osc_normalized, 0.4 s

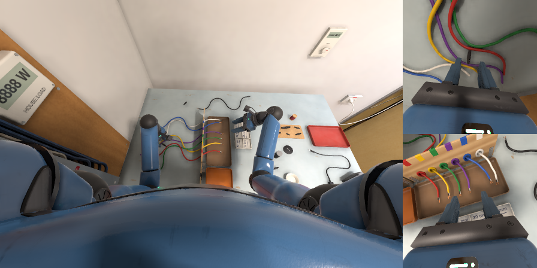R 516 -172 114, 10 66 -74, 99 -15 0, 52. L 420 263 53, 1 1 -100, -85 53 0, 40. Base. Camera 95 3 798, 47 2 -88, 5 -100 0

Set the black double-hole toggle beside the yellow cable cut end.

[0.000, 0.000, 0.000, 0.000, 0.000, 0.000, -0.10, 0.024, 0.008, -0.100, 0.304, -0.170, 0.066, 0.58, 0.000, 0.000, 0.000]
